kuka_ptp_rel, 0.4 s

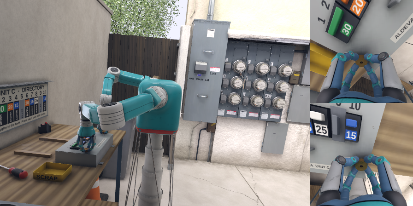R joints 104 18 -103 101 -83 58 48, 344 17 85, 2 0 -100, -62 -79 -1, 21, tips 0 -17 122, 17 0 122, 0 17 122, -17 0 122. L joints 48 73 -56 124 -102 85 -45, 361 315 87, -1 0 -100, -27 -96 0, 21, tips 0 17 120, 17 0 120, 0 -17 120, -17 0 121. Torso joints 501. Base. Camera 51 1288 521, -2 -99 -17, -100 0 9

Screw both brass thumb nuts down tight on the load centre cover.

R: PTP_REL {A1 2.79, A2 -0.83, A3 -2.54, A4 -0.39, A5 2.92, A6 -2.80, A7 46.69}
R: GRIP(5.9)
L: PTP_REL {A1 1.68, A2 1.14, A3 -2.15, A4 0.09, A5 0.90, A6 -1.75, A7 -47.60}
L: GRIP(6.0)
SET_torso({t1 -1.3})
